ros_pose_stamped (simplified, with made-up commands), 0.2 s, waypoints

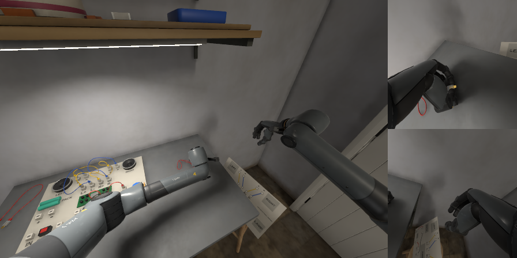R 592 -297 1080, 13 18 -98, 99 1 14, 23, tips 16 27 124, 25 67 124, 6 66 124, -13 40 66. L 622 -18 859, 0 0 -100, -99 -15 0, 2, tips 17 -32 107, 25 -56 109, 6 -44 66, -13 -41 59. Base. Head 0 36. Camera 137 0 1470, 81 0 -59, 0 -100 0
right_pose: {position: {x: 0.5921, y: -0.2970, z: 1.0804}, orientation: {x: -0.695, y: -0.710, z: -0.110, w: 0.015}}
right_gripper: {position: 0.0226}
right_thumb: {thumb_x: 0.0165, thumb_y: 0.0272, thumb_z: 0.1237}
right_index: {index_x: 0.0253, index_y: 0.0666, index_z: 0.1244}
right_middle: {middle_x: 0.0056, middle_y: 0.0659, middle_z: 0.1245}
right_ring: {ring_x: -0.0131, ring_y: 0.0402, ring_z: 0.0665}
left_pose: {position: {x: 0.6222, y: -0.0178, z: 0.8588}, orientation: {x: 0.758, y: -0.652, z: 0.001, w: 0.000}}
left_gripper: {position: 0.0015}
left_thumb: {thumb_x: 0.0170, thumb_y: -0.0324, thumb_z: 0.1067}
left_index: {index_x: 0.0248, index_y: -0.0564, index_z: 0.1087}
left_middle: {middle_x: 0.0056, middle_y: -0.0443, middle_z: 0.0663}
left_ring: {ring_x: -0.0133, ring_y: -0.0408, ring_z: 0.0589}
base: {forward: 0.0000, left: 0.0000, turn_left: 0.000}
head: {pan: 0.002, tilt: 0.629}

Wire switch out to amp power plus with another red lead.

right_pose: {position: {x: 0.5925, y: -0.2970, z: 1.0803}, orientation: {x: -0.695, y: -0.711, z: -0.110, w: 0.015}}
right_gripper: {position: 0.0222}
right_thumb: {thumb_x: 0.0165, thumb_y: 0.0271, thumb_z: 0.1237}
right_index: {index_x: 0.0255, index_y: 0.0668, index_z: 0.1247}
right_middle: {middle_x: 0.0056, middle_y: 0.0653, middle_z: 0.1244}
right_ring: {ring_x: -0.0133, ring_y: 0.0402, ring_z: 0.0666}
left_pose: {position: {x: 0.6221, y: -0.0170, z: 0.8567}, orientation: {x: 0.758, y: -0.652, z: 0.000, w: 0.001}}
left_gripper: {position: 0.0000}
left_thumb: {thumb_x: 0.0183, thumb_y: -0.0360, thumb_z: 0.1063}
left_index: {index_x: 0.0249, index_y: -0.0531, index_z: 0.1077}
left_middle: {middle_x: 0.0056, middle_y: -0.0443, middle_z: 0.0654}
left_ring: {ring_x: -0.0133, ring_y: -0.0416, ring_z: 0.0584}
